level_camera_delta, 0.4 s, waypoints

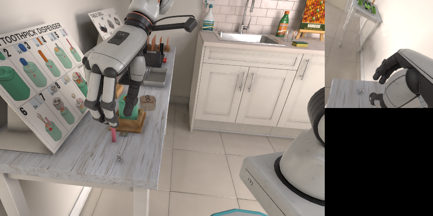R -84 258 435, -4 100 -5, -55 -6 -83, 36, tips 21 38 177, 34 95 178, 9 95 178, -14 57 94, -30 56 84. Camera 1208, 3 48 88, 100 -6 0

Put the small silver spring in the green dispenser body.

R500548482499501501499t500500500i500499500r500500500l500500500
